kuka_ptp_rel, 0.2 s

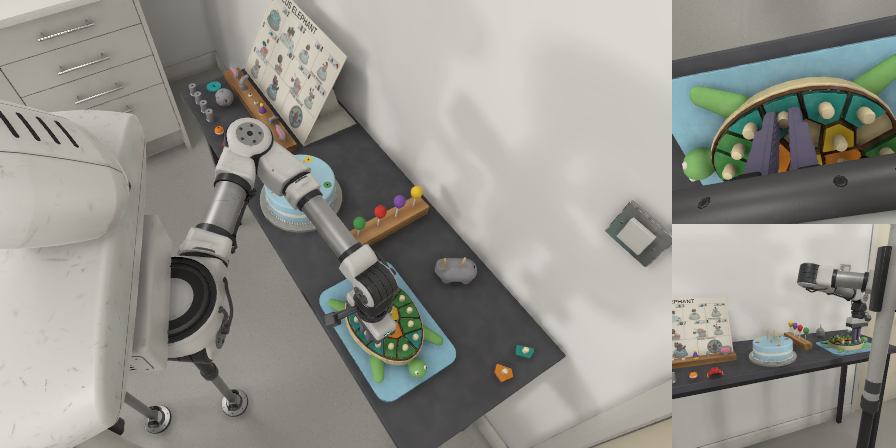R joints -76 97 105 137 96 75 95, 558 53 837, 0 0 -100, -41 91 0, 11. Torso joints 641. Base. Camera 424 -318 1828, 9 56 -83, 99 -16 0

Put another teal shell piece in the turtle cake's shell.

PTP_REL {A1 -0.06, A2 0.02, A3 -0.01, A4 0.00, A5 -0.04, A6 0.00, A7 0.07}
GRIP(25.8)
